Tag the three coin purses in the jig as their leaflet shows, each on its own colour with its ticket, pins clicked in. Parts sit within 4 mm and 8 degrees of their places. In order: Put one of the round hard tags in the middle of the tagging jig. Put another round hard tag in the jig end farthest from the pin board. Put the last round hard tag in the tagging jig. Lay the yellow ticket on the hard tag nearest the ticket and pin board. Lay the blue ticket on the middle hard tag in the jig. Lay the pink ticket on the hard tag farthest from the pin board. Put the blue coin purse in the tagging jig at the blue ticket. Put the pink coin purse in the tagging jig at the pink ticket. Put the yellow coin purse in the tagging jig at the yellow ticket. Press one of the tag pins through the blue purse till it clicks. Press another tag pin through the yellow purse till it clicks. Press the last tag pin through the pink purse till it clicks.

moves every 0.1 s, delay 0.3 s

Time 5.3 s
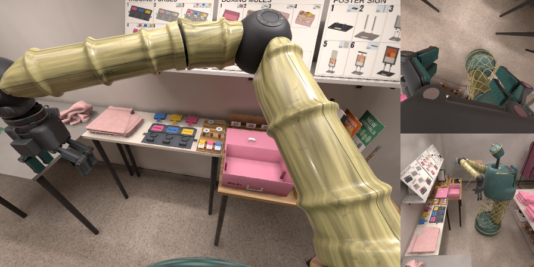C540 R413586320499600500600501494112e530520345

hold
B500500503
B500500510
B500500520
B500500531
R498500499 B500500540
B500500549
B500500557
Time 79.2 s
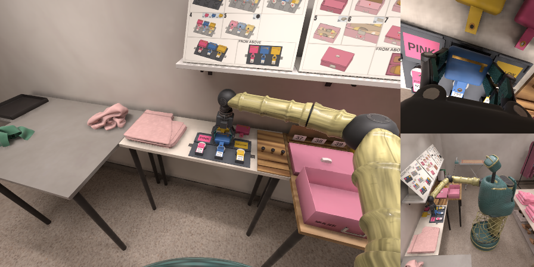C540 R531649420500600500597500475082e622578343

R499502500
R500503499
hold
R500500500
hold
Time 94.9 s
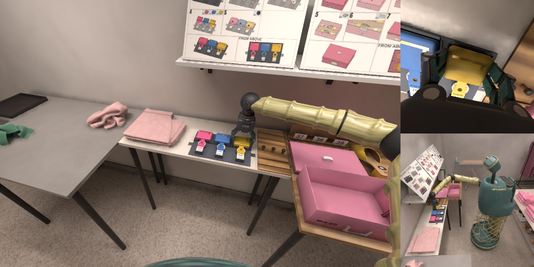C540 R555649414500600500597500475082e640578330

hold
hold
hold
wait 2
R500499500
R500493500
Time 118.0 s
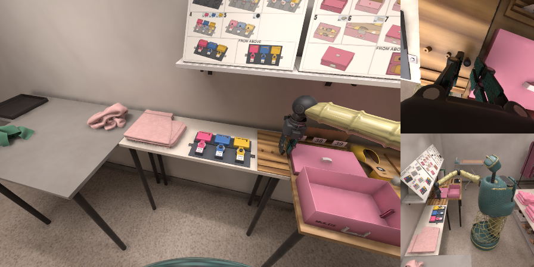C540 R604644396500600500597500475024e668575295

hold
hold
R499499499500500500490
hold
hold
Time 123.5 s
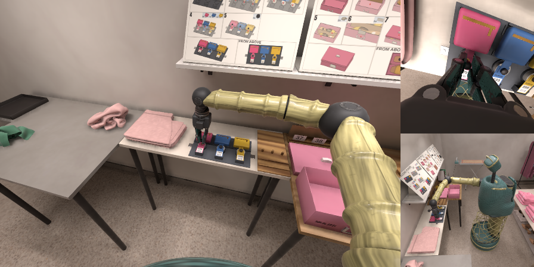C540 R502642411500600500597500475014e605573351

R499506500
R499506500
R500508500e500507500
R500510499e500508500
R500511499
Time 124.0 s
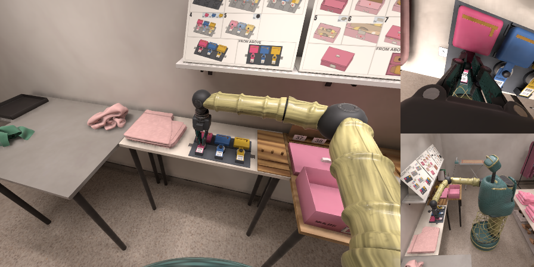C540 R502645411500600500597500475014e605575351

R500512499
R500514500
R500513500
R500512500
hold
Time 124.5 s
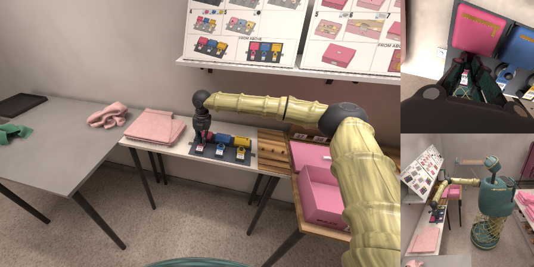C540 R502645412500600501597500474014e605574352

hold
R500507500
R500503500
R500499500
R500497500
R500496500
hold
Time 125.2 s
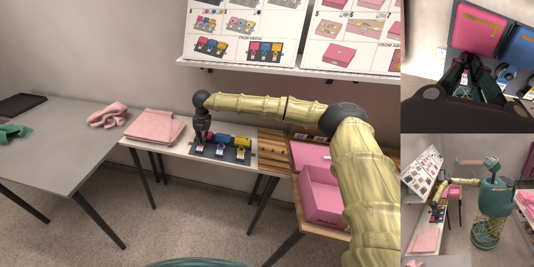C540 R502645411500600500597500474014e605574351

hold
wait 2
R500501499
R500503499
hold
R499501500500500500526
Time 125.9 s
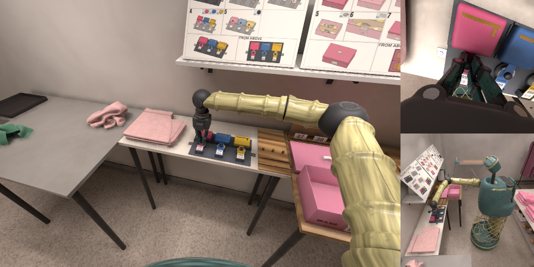C540 R502644411500600500597500475014e605573351

hold
hold
hold
R500499500
R500494500
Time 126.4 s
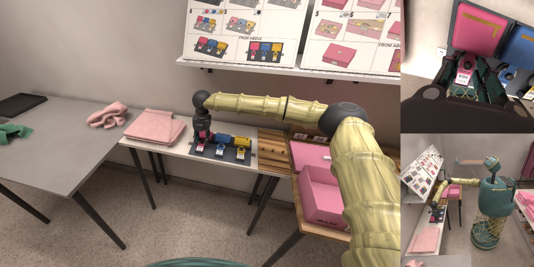C540 R502645411500600500597500475040e605574351

R501487500
R504476497
R509468494
R521470485
R533478478e537491481
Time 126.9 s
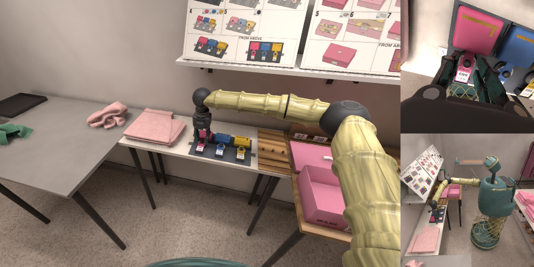C540 R502641411500600500597500475040e605572351

R537484475e539495479
R535487476499500500540e536496479
R530489479499500500540
R526491482499500500540
R521493486499500499540
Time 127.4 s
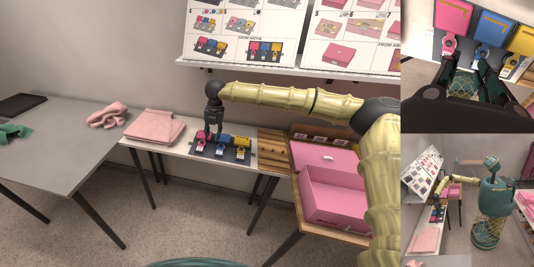C540 R517628401500600501597500475040e619565344

R516495490499500499532
R510496493
R506497496
R502499498
R500500499
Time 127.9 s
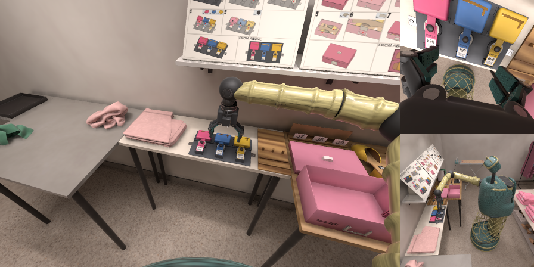C540 R529624393500600500597500474112e632563335

hold
hold
hold
hold
hold
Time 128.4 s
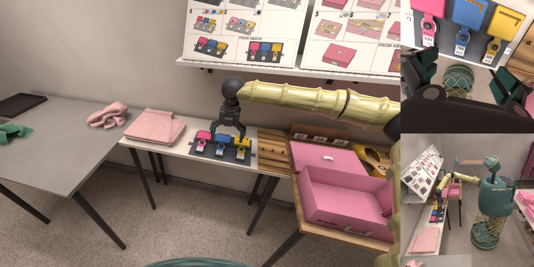C540 R530624393500600500597500475112e634563334

hold
hold
hold
hold
hold
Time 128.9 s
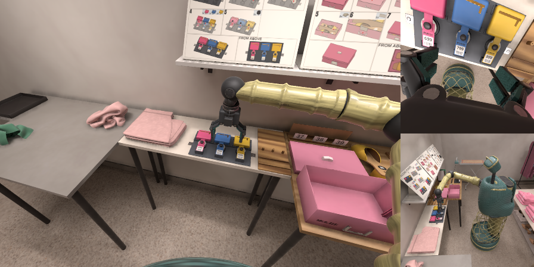C540 R530624393500600500597500475112e634563334

done
